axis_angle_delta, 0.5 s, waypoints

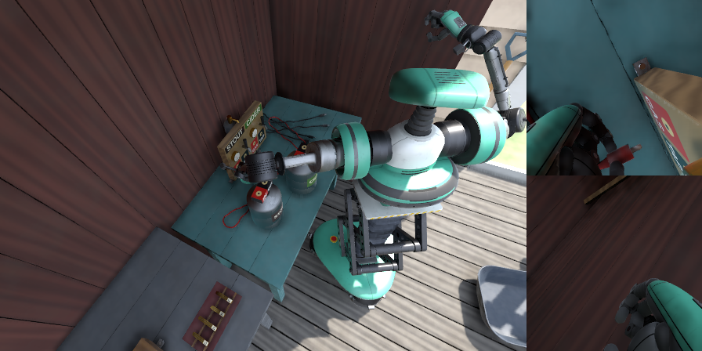R 499 -206 1336, 72 39 -57, 50 27 82, 14, tips 17 26 106, 17 68 107, 6 43 74, -10 40 66, -21 39 60. L 296 593 833, 86 -28 -43, 37 -25 89, 3, tips 18 -34 107, 19 -59 109, 6 -45 62, -10 -43 56, -22 -42 51. Base. Camera -520 458 1898, 58 5 -81, -7 -99 -11

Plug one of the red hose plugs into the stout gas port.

right position: 0.0 0.1 0.0; gripper: 1.4; thumb: 0.0 0.0 0.0; index: -0.1 -0.1 0.0; middle: 0.0 0.0 0.0; little: 0.0 0.0 0.0
left position: 1.0 2.2 0.1; rotation: -0.38 -0.68 0.63 5.8; gripper: 0.0; thumb: 0.2 -2.3 -1.6; index: 0.5 2.4 -1.8; middle: 0.0 0.0 0.0; ring: 0.0 0.0 0.0; little: 0.1 0.1 0.1
base: 0.0 0.0 0.0
